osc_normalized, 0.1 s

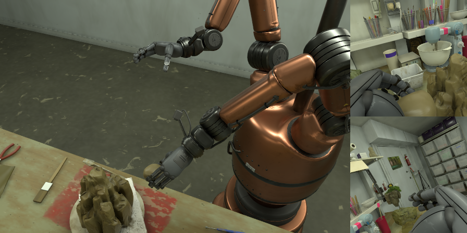R 496 -123 1312, 75 63 -20, 66 -73 17, 81, tips 13 -10 103, 18 89 104, 3 90 105, -11 90 102. L 583 129 1133, 53 -37 -76, -69 -71 -13, 47, tips 13 -4 104, 17 -62 105, 3 -64 105, -11 -59 103. Camera 709 615 1790, -27 -69 -67, -93 37 -1

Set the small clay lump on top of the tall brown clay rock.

[0.001, 0.000, -0.002, 0.000, 0.000, 0.000, -1.00, 0.000, 0.000, 0.000, 0.000, 0.000, 0.000, 0.000, 0.000, 0.000, 0.000, 0.000, 0.000, 0.090, -0.046, 0.088, 0.001, 0.003, -0.012, 0.20, 0.000, 0.000, 0.000, 0.000, 0.000, 0.000, 0.000, 0.000, 0.000, 0.000, 0.000, 0.000]
